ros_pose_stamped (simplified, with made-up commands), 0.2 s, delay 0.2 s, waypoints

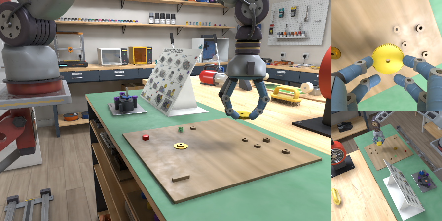R 719 -424 113, -1 -3 -100, 86 -50 0, 49, tips 18 -30 147, 18 35 146, -18 20 145, -18 -20 145. Base. Camera 287 -894 289, 40 88 -27, 91 -41 0
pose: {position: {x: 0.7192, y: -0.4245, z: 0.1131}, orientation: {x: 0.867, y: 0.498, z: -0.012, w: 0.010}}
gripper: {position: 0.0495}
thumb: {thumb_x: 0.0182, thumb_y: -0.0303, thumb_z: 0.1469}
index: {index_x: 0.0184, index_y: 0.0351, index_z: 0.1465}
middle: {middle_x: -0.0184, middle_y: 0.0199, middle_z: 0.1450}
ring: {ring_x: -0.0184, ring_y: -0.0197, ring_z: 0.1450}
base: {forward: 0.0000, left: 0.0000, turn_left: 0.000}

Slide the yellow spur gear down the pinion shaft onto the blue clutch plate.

pose: {position: {x: 0.6992, y: -0.3659, z: 0.1436}, orientation: {x: 0.866, y: 0.500, z: -0.013, w: 0.007}}
gripper: {position: 0.0360}
thumb: {thumb_x: 0.0181, thumb_y: -0.0240, thumb_z: 0.1456}
index: {index_x: 0.0184, index_y: 0.0261, index_z: 0.1453}
middle: {middle_x: -0.0184, middle_y: 0.0196, middle_z: 0.1449}
ring: {ring_x: -0.0184, ring_y: -0.0194, ring_z: 0.1449}
base: {forward: 0.0000, left: 0.0005, turn_left: 0.000}
